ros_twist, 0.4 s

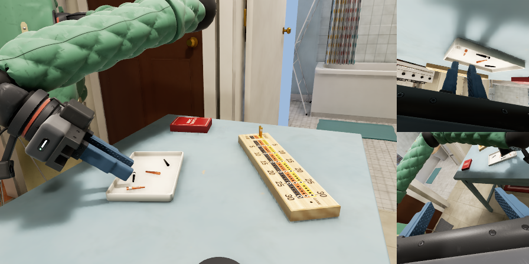R 647 -88 1058, -4 92 -38, 93 -11 -36, 110. L 881 254 844, 12 75 -65, -98 17 1, 18. Camera 1279 231 1038, -88 32 -35, 35 93 -3

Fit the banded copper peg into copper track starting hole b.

right_twist: {linear: {x: -0.001, y: -0.001, z: 0.001}, angular: {x: 0.00, y: 0.00, z: 0.00}}
right_gripper: {position: 0.110}
left_twist: {linear: {x: 0.002, y: -0.002, z: -0.020}, angular: {x: 0.00, y: -0.01, z: 0.02}}
left_gripper: {position: 0.018}
